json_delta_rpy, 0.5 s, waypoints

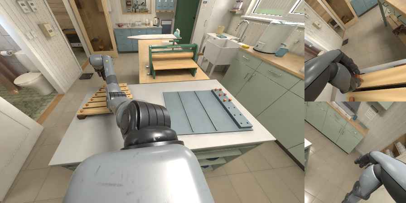R 586 -68 339, 0 0 -100, 100 0 0, 96, tips 17 -13 122, 29 106 123, 6 107 125, -18 107 121. L -237 854 124, 1 -1 -100, 39 -92 2, 8, tips 17 -34 123, 25 -59 125, 6 -58 125, -14 -43 57. Base. Head 83 45. Camera 60 81 588, 9 70 -70, 99 -12 0

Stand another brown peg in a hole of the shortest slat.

{"right": {"position": {"x": 0.1, "y": -0.1, "z": -0.1}}, "left": {"position": {"x": -43.1, "y": 17.0, "z": -13.3}, "rotation": {"roll": 0.6, "pitch": 0.4, "yaw": 1.5}, "grip": 0.00, "thumb": {"thumb_x": 1.9, "thumb_y": -17.3, "thumb_z": -5.9}, "index": {"index_x": -1.0, "index_y": 9.2, "index_z": -3.2}, "middle": {"middle_x": 0.0, "middle_y": 9.0, "middle_z": -4.0}, "ring": {"ring_x": 0.1, "ring_y": -0.1, "ring_z": 0.0}}}
